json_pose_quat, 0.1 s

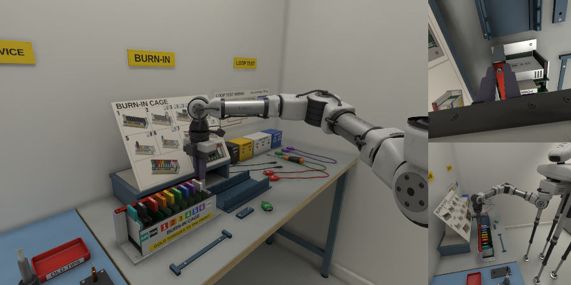R 805 4 982, 0 0 -100, -100 -3 0, 14. Base. Camera 272 482 1311, 67 -68 -29, -71 -70 1
{"arm": {"position": [0.805, 0.004, 0.982], "rotation": [0.001, -0.718, 0.696, -0.001], "gripper": 0.014}, "base": [0.000, 0.000, 0.000]}

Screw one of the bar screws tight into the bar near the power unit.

{"arm": {"rotation": [0.001, -0.878, 0.479, -0.001]}}
